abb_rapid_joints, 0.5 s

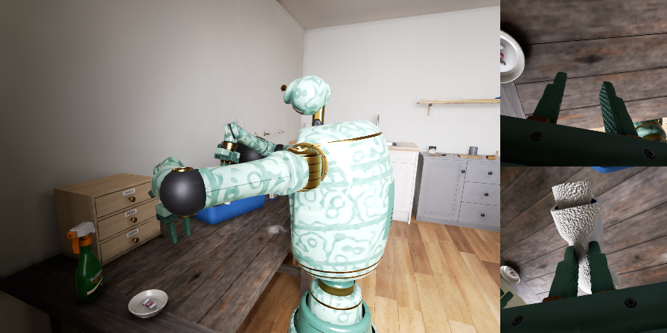R joints 84 32 -57 101 125 -123 124, 519 -107 256, 9 28 -96, -30 -91 -29, 13. L joints 98 67 -93 116 121 -95 61, 441 287 161, 0 -15 -99, -28 -95 14, 39. Torso joints 278. Base. Camera -95 922 539, 42 -89 -19, -91 -42 0
T_ROB_R: MoveAbsJ [83.7,31.5,-56.9,100.5,125.1,-123.1,124.3], vmax, fine, tool0;
T_ROB_R: g_MoveTo 13.3;
T_ROB_L: MoveAbsJ [98.2,66.8,-93.4,116.1,121.4,-94.9,61.1], vmax, fine, tool0;
T_ROB_L: g_MoveTo 39.0;
Set_torso [277.5];
Set_base [0.0,0.0,0.0];

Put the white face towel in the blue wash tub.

T_ROB_R: MoveAbsJ [83.8,32.9,-55.8,97.4,125.7,-123.7,120.4], vmax, fine, tool0;
T_ROB_R: g_MoveTo 9.9;
T_ROB_L: MoveAbsJ [98.2,66.7,-93.4,116.1,121.4,-95.0,61.2], vmax, fine, tool0;
Set_base [0.2,0.0,0.0];
